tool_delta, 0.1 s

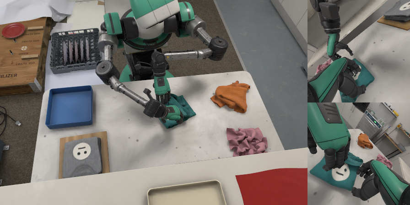R 97 1012 542, 0 100 -1, 92 0 39, 42, tips 15 18 124, 21 75 126, 4 75 125, -13 76 122, -28 78 109. L 40 1012 661, 0 100 0, -19 0 98, 42, tips 15 -18 124, 21 -75 125, 4 -75 125, -12 -75 122, -28 -77 109. Base. Camera 1093, 1 85 53, 100 -2 0

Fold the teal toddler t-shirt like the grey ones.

R503497512500500499501t500500500i500500500m500500500r500500500l500500500 L501494513500500488501t500500500i500500500m500500500r500500500l500500500 B500500500
